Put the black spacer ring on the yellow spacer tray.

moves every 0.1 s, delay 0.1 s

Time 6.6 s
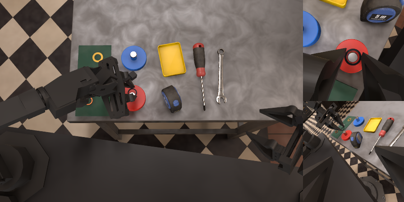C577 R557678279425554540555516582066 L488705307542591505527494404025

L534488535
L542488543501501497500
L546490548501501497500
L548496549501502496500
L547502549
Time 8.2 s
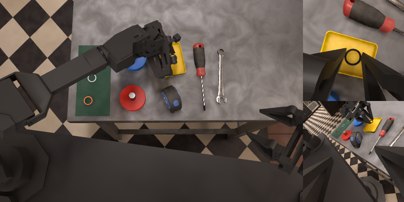C577 R557678279425554540555516582066 L516713335546589505523493403025

L499518503500499500500
L499516502
L499512502
L500506502
L500502502
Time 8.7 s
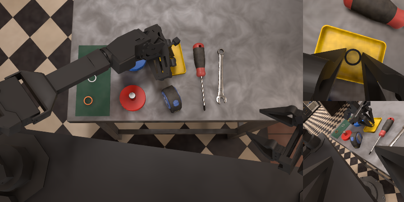C577 R557678279425554540555516582066 L515719335545589505524493403025

hold
hold
L499500501500500500510
L499500501500500500506
hold
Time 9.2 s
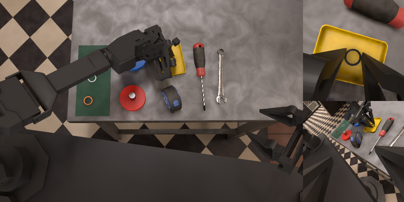C577 R557678279425554540555516582066 L516720335545589505524493403027

hold
L501490502502500499500
L502471503503500497500
L501452504504500497505
L499434503
L495417502505500495522
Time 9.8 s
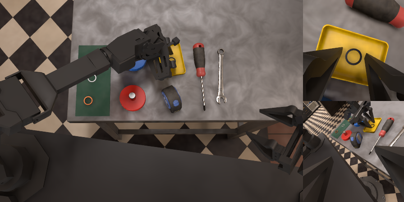C577 R557678279425554540555516582066 L515719335544590504524493403036

L488410501
L482417499504500495508
L480431498
L483447498503500497500
hold
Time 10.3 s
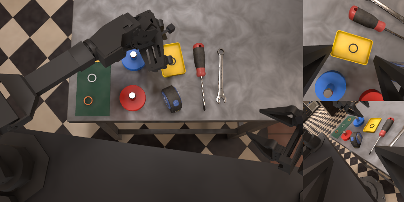C577 R557678279425554540555516582066 L510698335545589505524493403066

L493470500
hold
hold
hold
hold
